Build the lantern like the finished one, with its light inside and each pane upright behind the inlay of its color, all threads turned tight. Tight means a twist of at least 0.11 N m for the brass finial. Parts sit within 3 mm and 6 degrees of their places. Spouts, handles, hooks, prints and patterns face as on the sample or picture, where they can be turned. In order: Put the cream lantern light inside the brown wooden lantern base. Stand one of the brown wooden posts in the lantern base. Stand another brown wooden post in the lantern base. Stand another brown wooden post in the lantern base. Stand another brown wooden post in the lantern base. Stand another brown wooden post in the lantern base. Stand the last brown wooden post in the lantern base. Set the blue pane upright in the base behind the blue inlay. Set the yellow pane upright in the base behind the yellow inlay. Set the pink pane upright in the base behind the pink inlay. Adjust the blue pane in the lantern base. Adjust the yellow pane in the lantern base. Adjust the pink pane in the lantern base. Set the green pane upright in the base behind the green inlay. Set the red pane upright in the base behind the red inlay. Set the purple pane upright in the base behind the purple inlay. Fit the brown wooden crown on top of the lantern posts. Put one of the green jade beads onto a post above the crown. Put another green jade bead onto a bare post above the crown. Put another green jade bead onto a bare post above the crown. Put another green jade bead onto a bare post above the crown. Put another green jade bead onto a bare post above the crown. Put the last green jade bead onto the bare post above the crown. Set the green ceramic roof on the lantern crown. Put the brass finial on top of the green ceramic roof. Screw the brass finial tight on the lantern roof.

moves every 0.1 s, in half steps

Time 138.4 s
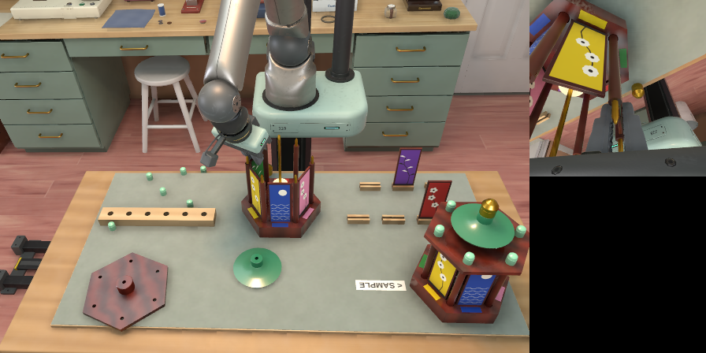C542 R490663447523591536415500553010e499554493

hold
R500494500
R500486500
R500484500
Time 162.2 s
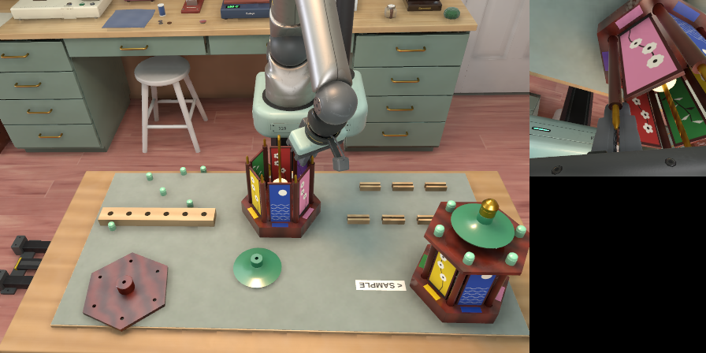C542 R517664446480590537412499453003e514554492

R499496503
R500486504499500503500
R503478505496500504500
R507482510492500511500
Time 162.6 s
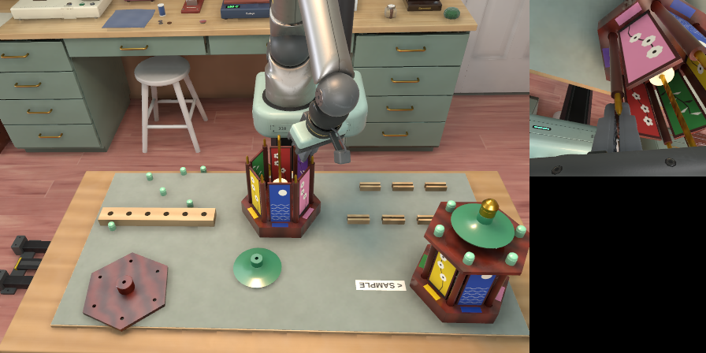C542 R518661447478591535412496453003e514552495

R511490513488498515500
R512494510488498513500
R511494508491500509500
hold
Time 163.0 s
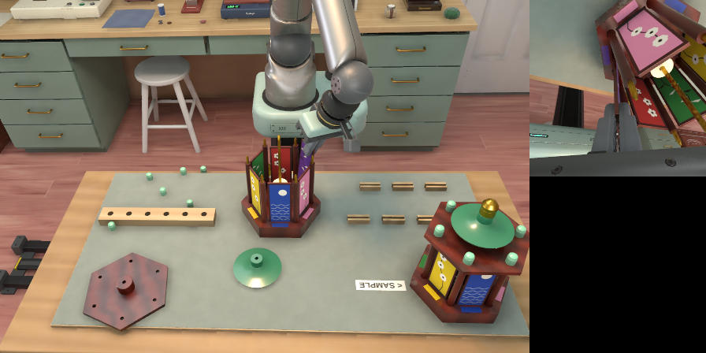C542 R520660449470591527413485454003e517550500

hold
hold
R499506503497500499500
R500512504494500496500
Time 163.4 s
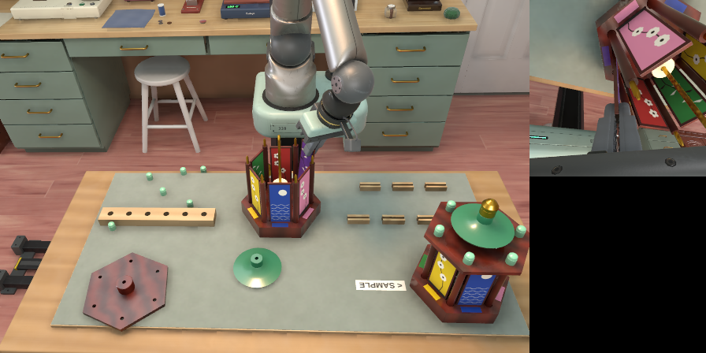C542 R520661449470592526413485454003e517550500

R502512504
R502510499
R496506497
R491502496
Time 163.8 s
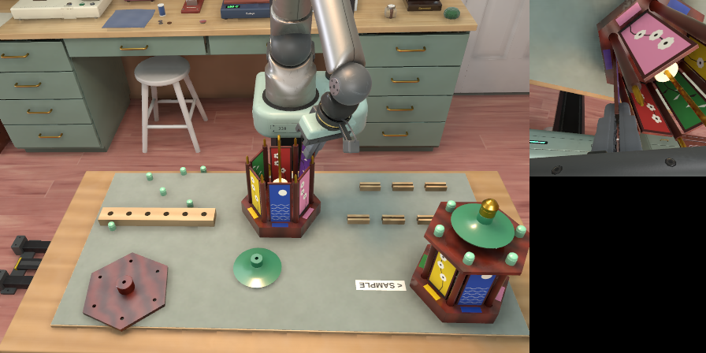C542 R520663449471592525412486454003e516550500

R489502501
R492502506
R497504499506500504500
R499504489518500504500
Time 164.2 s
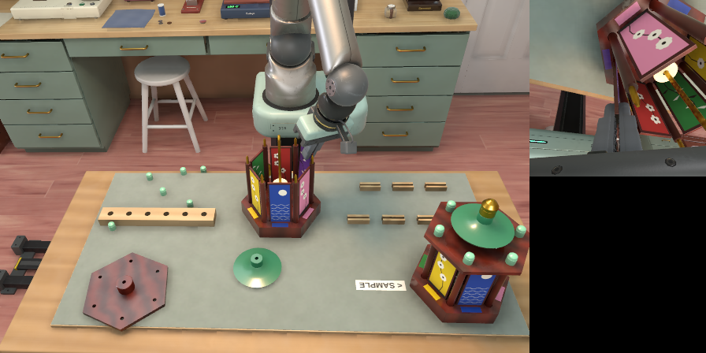C542 R519663448472592528412488454003e516550500

R496506487520500499500
R489506492513500491500
R487504493508500489500
R490508494509500491500
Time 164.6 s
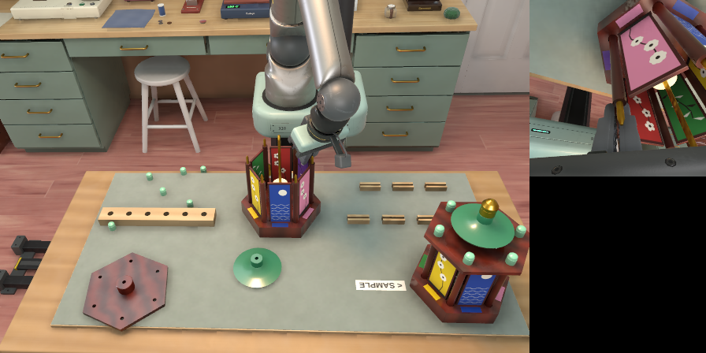C542 R517664446479591537412498453003e514553493

R494510496
R496510500
hold
R499510503
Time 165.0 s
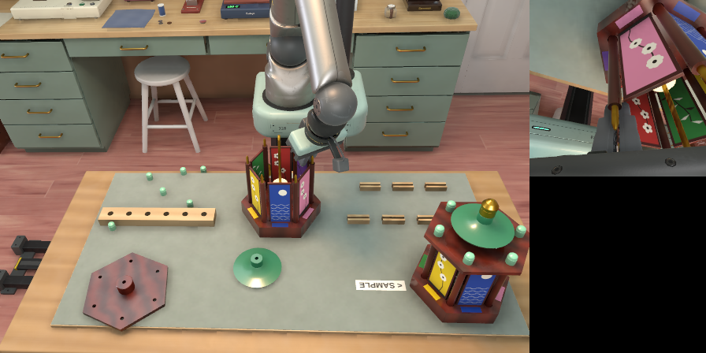C542 R517664445480590538412500453003e513554491

hold
hold
R499504503
R500498504496500502500
R505492511490500507500
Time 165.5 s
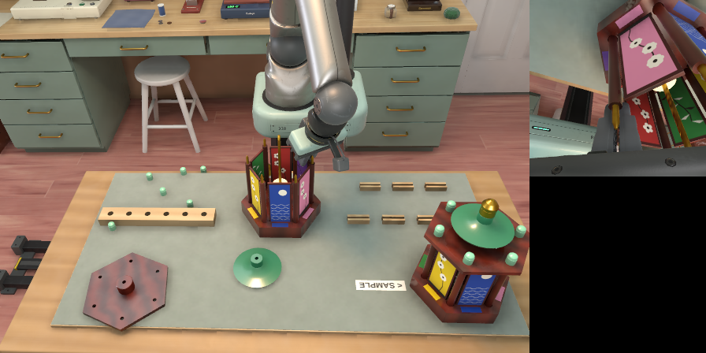C542 R517664446479590537412499453003e514554492

R511488512487500513500
R513488512488500515500
R509492509490500512500
R504496504495500507500
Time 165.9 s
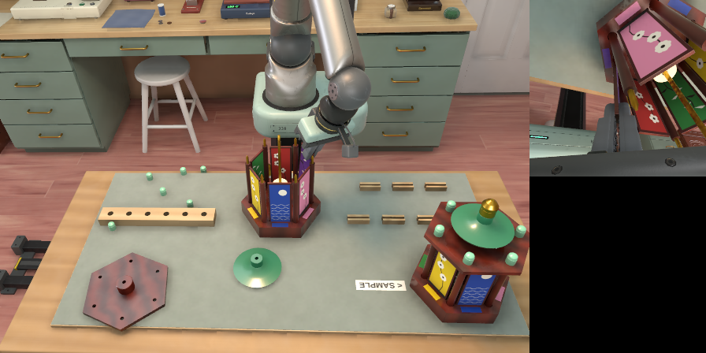C542 R520662448471591529412487454003e516551498

hold
hold
R497500499498498501500
hold
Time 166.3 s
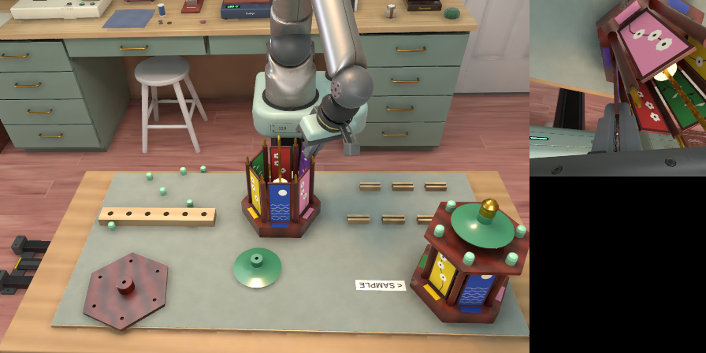C542 R520662449470591528412486454003e517551499

hold
R498502492505502502500
R497506486511502499500
R493508486513500496500
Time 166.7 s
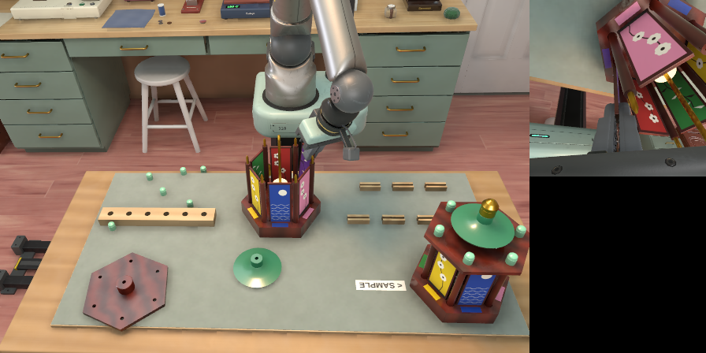C542 R520663447471590533412489454003e516552495

R490504489510500493500
R489506492507500492500
R489508492504500491500
R493508495502500495500
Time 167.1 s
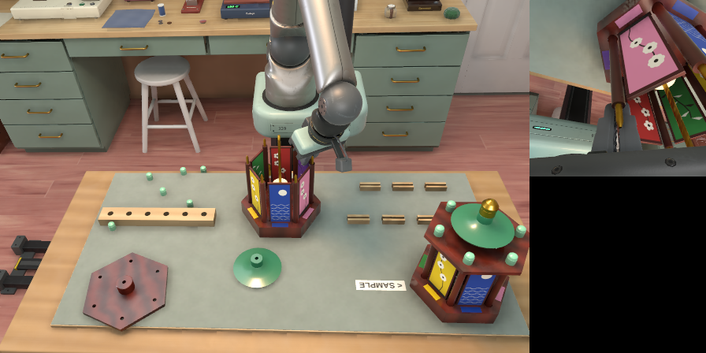C542 R518664445478589539411498454003e514554491

R497508499
hold
hold
hold
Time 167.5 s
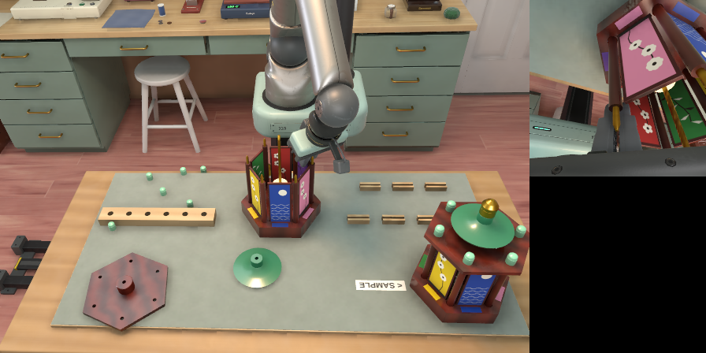C542 R517664445479590539411499454003e514555490

R500504500501500502510
R500504500501500502507
hold
hold
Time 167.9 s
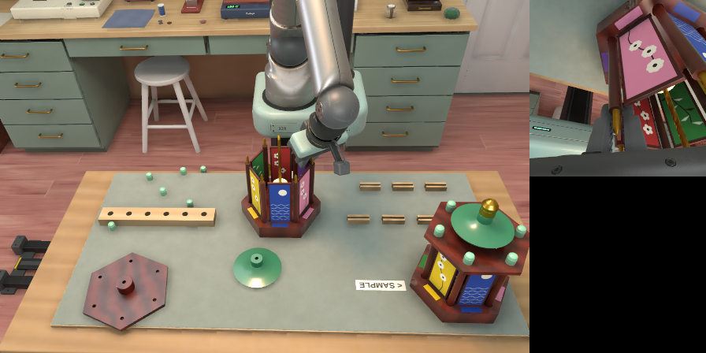C542 R517665445478589539411499454010e514555490

hold
hold
hold
hold
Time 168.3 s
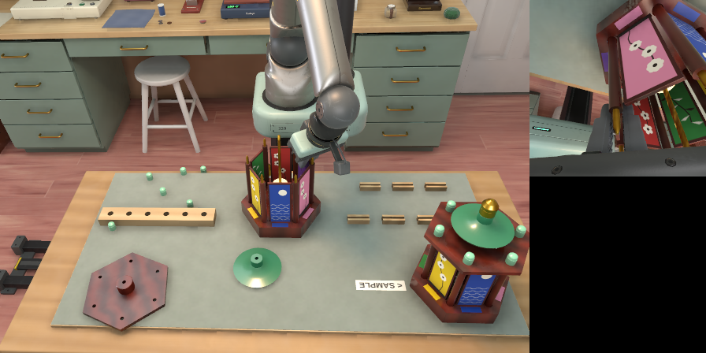C542 R517665445478589539411499454010e514555490

hold
hold
hold
hold
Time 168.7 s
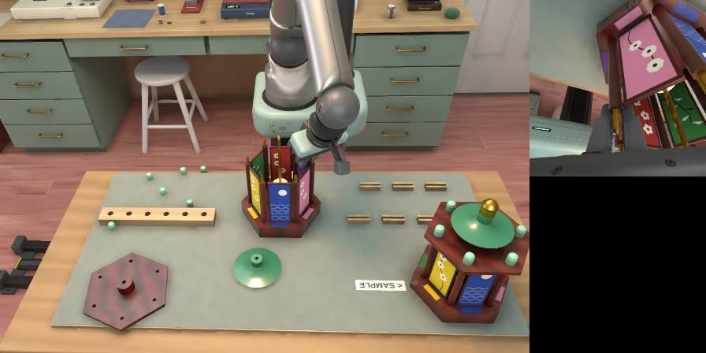C542 R517665445478589539411499454010e514555490

hold
hold
hold
R500496500
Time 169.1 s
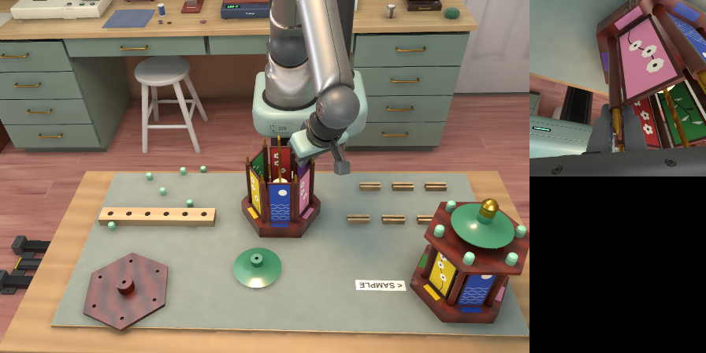C542 R517665445478589539411499454010e514555490

R500492500
R500490500
R500490500
R500490500
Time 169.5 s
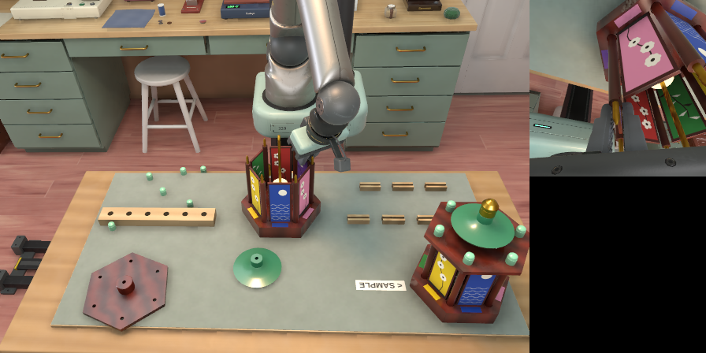C542 R517663445478589539411499454010e514554491

R500488500
R500488500
R500486500
R500482500
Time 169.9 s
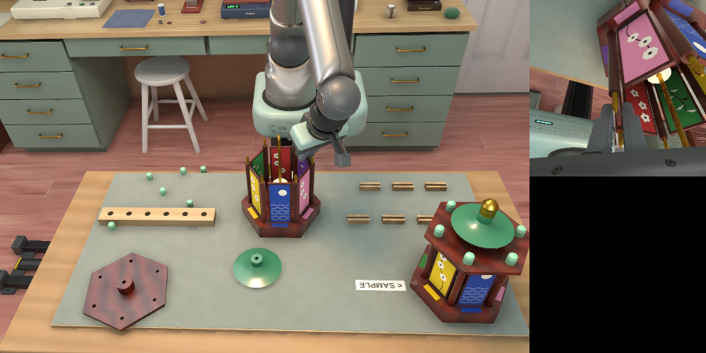C542 R517660445478589539411499454010e514554493

R499478498
R497466495499500498500
R496454487497500499500
R487450471495502498500
